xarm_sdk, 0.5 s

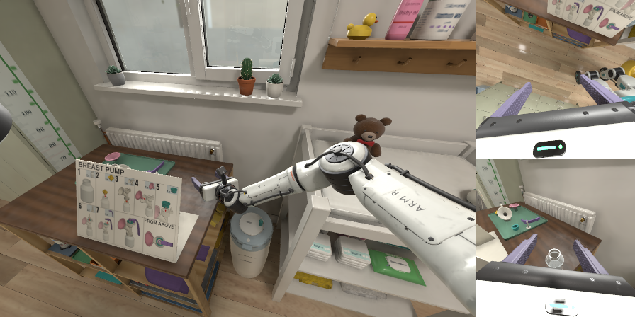R 693 -7 134, 87 32 -37, 29 -95 -15, 95. L 329 501 381, 0 0 -100, 0 -100 0, 128. Base. Head -13 38. Camera 154 -20 641, 77 -18 -61, -23 -97 0
right.set_servo_cartesian([693.5, -6.9, 133.9, -157.4, -66.6, -4.0])
right.set_gripper_position(631)
left.set_servo_cartesian([328.6, 500.9, 381.4, -179.9, 0.0, 0.0])
left.set_gripper_position(850)
base.move(0.0, 0.0, 0.0)
head.move(-13.4, 37.8)

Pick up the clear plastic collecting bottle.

right.set_servo_cartesian([687.0, -6.7, 116.5, -179.5, -69.0, 15.6])
left.set_servo_cartesian([328.6, 500.8, 381.4, -180.0, 0.0, 0.0])
